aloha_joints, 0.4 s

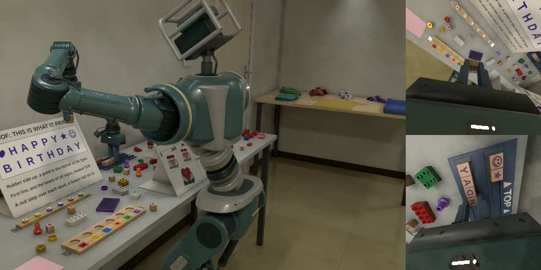R joints 82 16 -107 45 -82 71 -62, 609 -177 33, 0 0 -100, 100 1 0, 19. L joints 115 57 -90 108 -70 105 83, 404 255 342, -1 0 -100, 49 -87 0, 19. Torso joints 370. Base. Camera -582 1124 633, 47 -84 -27, -87 -49 2
[2.007, 0.987, -1.571, 1.879, -1.216, 1.841, 1.451, 0.17, 1.427, 0.278, -1.863, 0.777, -1.426, 1.238, -1.090, 0.17, 0.370, 0.000, 0.000, 0.000]

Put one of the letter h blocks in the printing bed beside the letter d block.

[2.007, 0.987, -1.571, 1.879, -1.216, 1.841, 1.450, 0.09, 1.424, 0.274, -1.858, 0.765, -1.419, 1.241, -1.099, 0.28, 0.370, 0.000, 0.000, 0.000]
